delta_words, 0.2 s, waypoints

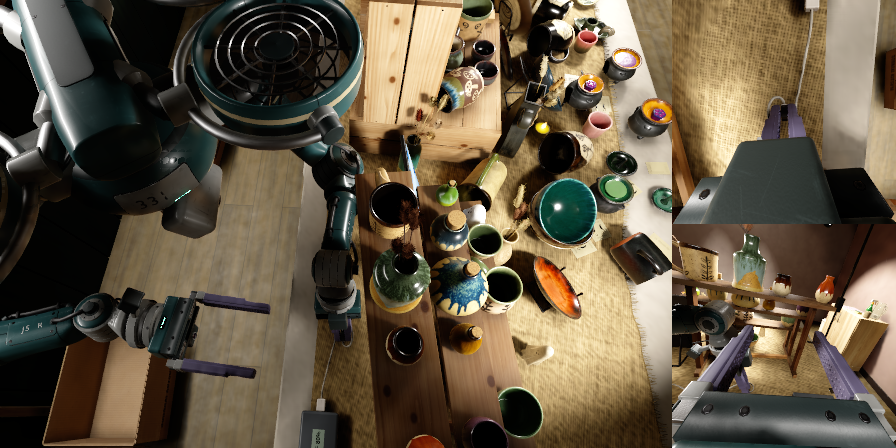R -133 595 87, 99 1 -14, -13 -12 -98, 80. L -11 845 132, 5 95 -31, -100 5 -1, 9. Camera 863, -3 91 41, 100 3 0

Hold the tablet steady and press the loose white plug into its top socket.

R right 0 L right 0 tipaway 0 close 5
